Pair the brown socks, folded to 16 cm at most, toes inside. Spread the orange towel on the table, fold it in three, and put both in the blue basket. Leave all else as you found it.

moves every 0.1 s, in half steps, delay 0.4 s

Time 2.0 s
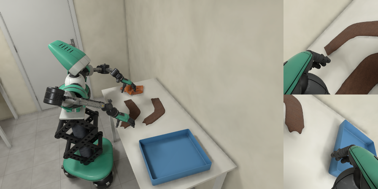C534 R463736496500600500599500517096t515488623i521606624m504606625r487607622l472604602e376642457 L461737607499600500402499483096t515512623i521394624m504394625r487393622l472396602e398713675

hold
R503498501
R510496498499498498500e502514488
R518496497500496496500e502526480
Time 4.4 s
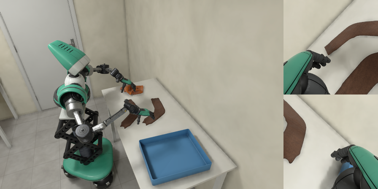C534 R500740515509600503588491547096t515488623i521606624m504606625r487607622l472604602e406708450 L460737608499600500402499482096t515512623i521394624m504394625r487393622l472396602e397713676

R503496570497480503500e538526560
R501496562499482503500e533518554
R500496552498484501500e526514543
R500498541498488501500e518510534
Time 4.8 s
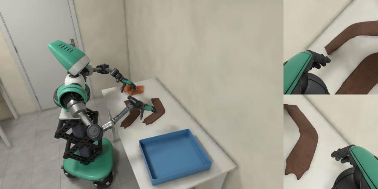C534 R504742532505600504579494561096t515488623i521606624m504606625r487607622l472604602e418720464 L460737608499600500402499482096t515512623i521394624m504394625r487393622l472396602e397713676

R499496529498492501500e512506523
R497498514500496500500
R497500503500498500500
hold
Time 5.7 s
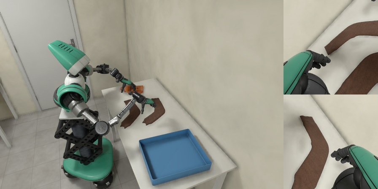C534 R503741547502600502569497573096t515488623i521606624m504606625r487607622l472604602e426725478 L460737608499600500402499482096t515512623i521394624m504394625r487393622l472396602e397713676

R500520500t500513500i500488500m500488500r500488500l501491504 L564522515501498497500t500487500i500512500m500512500r500512500l501509504
R500526500t500512500i500489500m500488500r500488500l501492503 L584530520t500488500i500511500m500512500r500512500l501508503
R500528500t500512500i500489500m500488500r500488500l500491502 L593534522t500488500i500511500m500512500r500512500l500509502
R500530500t500506500i500490500m500489500r500490500l500491501 L601536526500498496500t500487500i500511500m500512500r500512500l500512501
R500530500t500505500i500496500m500495500r500495500l500493500 L601538526t500488500i500511500m500512500r500511500l500513501e527502472
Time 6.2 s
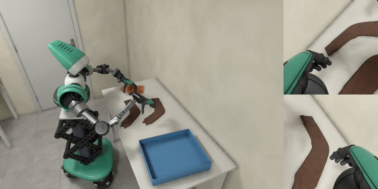C534 R503742547502600502569497573085t515497624i521596626m504597625r488597622l472598606e426725478 L465738609499600500402499482085t515503624i521404626m504403625r488403622l472402606e398714675

R498530501t500504500i500497500m500497500r500497500l500496500 L601538526500496496500t500490499i500505499m500502499r500505500l500506500e532498467
R498530501t500511499i500495499m500498499 L603536525t500501500i500501500m500501500
R500530500t500501500i500499500m500499500 L602536523500498496500t500499500i500502500m500502500r500502500l500502500
R500528500t500506500i500496500m500497500 L600534524t501488498i500508499m500505499l500502500
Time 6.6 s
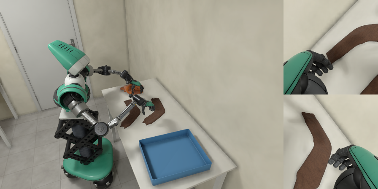C534 R504748547502600502569497573057t515510624i521582626m504583625r488583622l472586609e425727478 L483745613500600501402500481056t515489624i521418626m504418625r488418622l473415609e402715670

R500526500t500497500i500502500m500500501 L589532522500498496500t500499500i500502500m500501500
R498524501t500498500 L577528520t500494499i500503500m500502500
R500516500m500501500 L557520513t499506501i500497501m500500501
R500510500 L538512508
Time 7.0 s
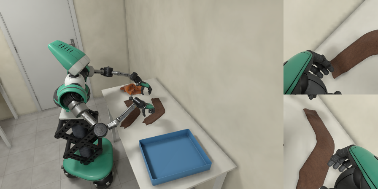C534 R503754547502600502569497573046t515518624i521577625m504579625r488580622l472582609e423729477 L503753618501600501402501480045t515483624i521423625m504422625r488423622l473421609e409715662

R500504500 L519504505i500498500
hold
hold
hold
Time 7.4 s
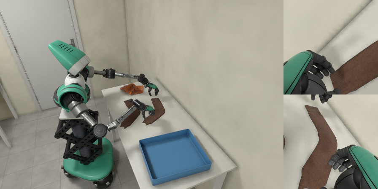C534 R503759547502600502569497573049t515515624i521579625m504579626r488580622l472582609e422731477 L519759622502600501402502479035t515476624i521428625m504425625r488425622l473423609e416714651

hold
hold
hold
R498498501
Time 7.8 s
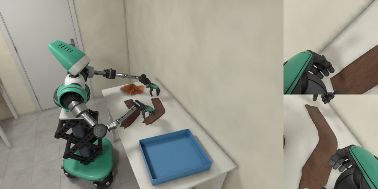C534 R504760547502600502569497573049t515515624i521579625m504579625r488580622l472582609e422731478 L522759623503600501402503479040t515481624i521426625m504425625r488425622l473423609e417714649

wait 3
R498510501 L495510498499498498500
R495532504503498501500 L488532496
R495552509 L483552496500498500500
R497562508 L483564496500498500500
R498560505 L488560496
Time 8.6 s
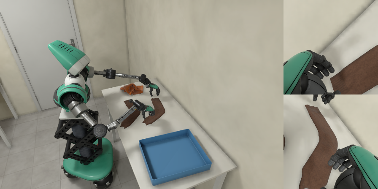C534 R503760547502600502569497573049t515515624i521579625m504579625r488580622l472582609e422731478 L522760623503600501402503479040t515481624i521426625m504425625r488425622l473423609e417714649

R499548503 L493550499500498500500
R500530500 L499530498
R500518500 L500516500
R500510500 L500508500
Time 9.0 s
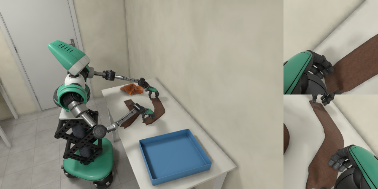C534 R502770548501600503568497573049t515515624i521579625m504579625r488580622l472582609e420734478 L519770622504600501403504477040t515481624i521426625m504425625r488425622l473423609e415718650

L500510500
hold
hold
hold
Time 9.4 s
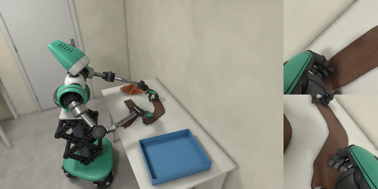C534 R503775548502600503568496573050t515514624i521579625m504579625r488580622l472582609e418736479 L518775622504600501403504476040t515480624i521426625m504425625r488425622l473423609e414721649

Rt500505500i500495500m500495500r500495500l500494500 L501508502t501496500i500505500m500505500r500505500l500505500
R503508503 L503508503
R504508505m500495500r500495500l500494500 L505508502i500505500m500505500r500505500l500505500
R507508506i500496500m500495500r500495500l500494500 L508508503t501495500i500505500m500505500r500505500l500505500
R507508506i500496500m500495500r500495500l500494500 L508508503i500505500m500505500r500505500l500505500
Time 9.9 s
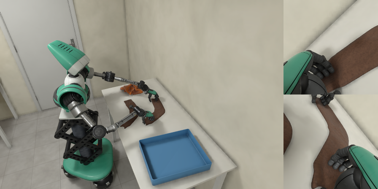C534 R502775548502600503568497573049t515515624i521579625m504579625r488580622l472582609e419736480 L518775621504600500403504476040t514480624i521426625m504425625r488425622l472423609e414721648

R507506506t501501500i500496500m500495500r500495500l500495500 L508508503i500505500m500505500r500505500l500505500
R505508507i500496500m500495500r500495500l500495500 L508508503t500495500i500505500m500505500r500505500l500505500
R507508506i500496500m500495500r500495500l500495500 Lt500494500i500505500m500505500r500505500l500505500
R507508506t500501500i500496500m500495500r500495500l500495500 L506508504t500494500i500505500m500505500r500505500l500505500
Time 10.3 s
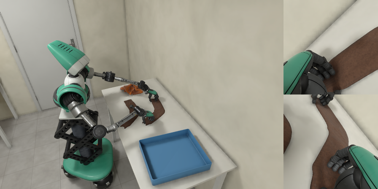C534 R503775549502600503568497573042t515515624i521573625m504572625r488573622l472573609e419736480 L519775622504600500403504477031t515479624i521433625m504432625r488432622l472430609e415721648

R507508506i500496500m500495500r500495500l500495500 L508508503t500493500i500505500m500505500r500505500l500505500
R505506507i500496500m500495500r500495500l500495500 L508508503t500493500i500505500m500505500r500505500l500505500
R505508507i500496500m500495500r500495500l500495500 L508508503t500492500i500505500m500505500r500505500l500505500
R507508506i500496500m500495500r500495500l500495500 L506508504t500492500i500506500m500505500r500505500l500505500
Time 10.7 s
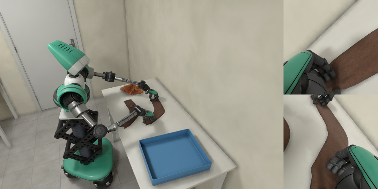C534 R504775550502600503568497573039t515513624i521568625m504566625r488567622l472567609e420736481 L520775622504600500403504477023t515476625i521439625m504438625r488438622l472437609e415720647

R507506506i500496500m500495500r500495500l501495500 L506508504t500492499i500506500m500505500r500505500l500505500
R507506506i500496500m500495500r500495500l501495500 L508508503t500492499i500506499m500505500r500505500l501505500
R507508506i500496500m500495500r500494500l500495500 Lt500492499i500506498m500505499r500506500l501506500
R507508506i500496500m500495500r500494500l500495500 L505508502m500505500
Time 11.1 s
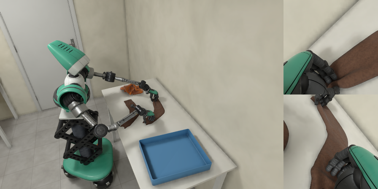C534 R505775551502600503568497573034t514512624i521563625m504560625r488561622l472561609e421736483 L521775622504600500403504477011t515470625i521445626m504445625r488445622l472443609e416720646

R506508504i500497500m500495500r500494500l500495500 L505510502t500492499i500503499
R504508505i500497500m500495500r500494500l500495500 L506510504t501487496i499504498m500502498
Ri500497501m500495500 L503510503t504469487i498514494m501507496
Ri500497501m500496500 Lt506455475i497523488m501511493
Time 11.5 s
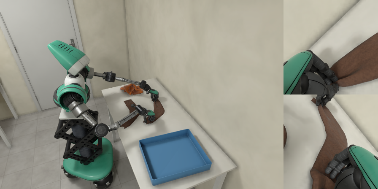C534 R506775552502600503568497573028t514512624i521557625m504554625r488554622l472554609e422736484 L522775622504600501403504477000t515465625i521450625m504450625r488451622l473449609e417719645

R502508499i500496500 Lt507453472i497526487m501513493
Ri500495499 Lt507454472i497526486
Rt502525497i500492497m500496498 L501508502
Rt504542488i499484492m501492495
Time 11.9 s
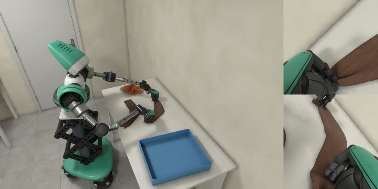C534 R506775553502600503568496573022t514513624i521553625m504548625r488548622l472549609e422736485 L523775622504600501403504477000t515463625i521449625m505451625r488453622l473451609e417719644

Rt506552479i498478488m501488493 Lt507454472i496527485m501514492
Rt505540480i498480488
Ri498479488
Rt505539480
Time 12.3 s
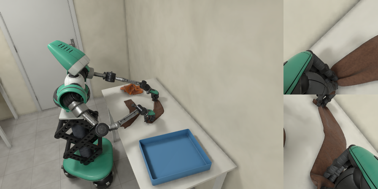C534 R507775553502600503568496573005t515525624i521545623m504545624r488547622l472549609e422736485 L523775622504600501403504477000t514462625i522449626m504451625r488453622l473451609e417719644

Rt505539479i497478487 L501508502
Rt506540479
hold
R499498498 L496500502
R497488497498498501500 L492490501
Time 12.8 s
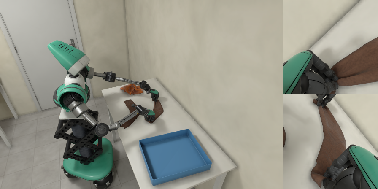C534 R507776553502600503568496573000t515533623i521545624m505544624r488547622l472549609e422736485 L523775623504600501403504477000t515462625i522449626m505451625r488453622l473451609e417719644

R490468496496496502500 L485472500499498503500
R483446494496496502500 L475448497500496504500
R471430492496494502500 L460430497500494504500
R461428488497492503500 L444426495500494504500
R451434485497490503500 L429432494498492505500
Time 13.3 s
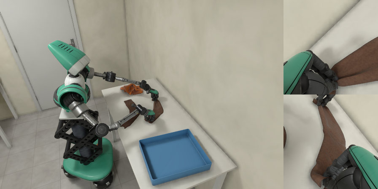C534 R506775553502600502567497574000t515534623i521546624m505544624r488547622l472549609e422736484 L522774623504600501403504476000t515461625i522449626m505451625r488453622l473451609e417719645

R446444483499488503500 L417442493500490504500e468496554
R443456482498488501500 L415454492499488503500e468496550
R446466483500488500500 L418466490499490503500
R456476488501490502500 L435476494499492503500
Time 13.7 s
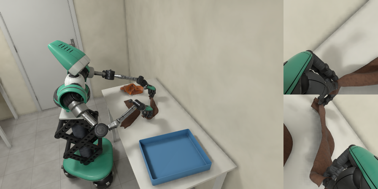C534 R500761551500600500564499577000t515534623i521546624m505544624r488547622l472549609e422733480 L513761622501600501404502472000t515461625i522449626m505451625r488453622l473451609e414718653

R470484491 L455484497501494502500
R485490495 L475492497
R493498499498498501500
L497498499
